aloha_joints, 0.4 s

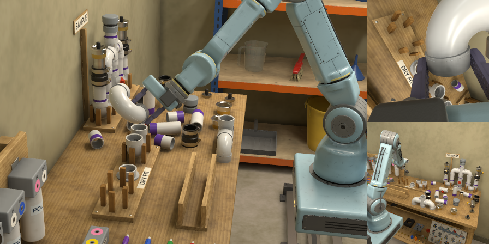R joints 15 23 37 119 21 -8 -90, 590 175 236, 67 37 -65, 74 -21 64, 50. Torso joints 445. Base. Camera 320 1596 903, 11 -90 -42, -99 -14 3
[0.266, 0.402, 0.650, 2.073, 0.362, -0.133, -1.579, 0.69, 0.445, 0.000, 0.000, 0.000]

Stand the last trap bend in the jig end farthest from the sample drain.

[0.214, 0.403, 0.592, 2.077, 0.323, -0.204, -1.631, 0.49, 0.445, 0.000, 0.000, 0.000]
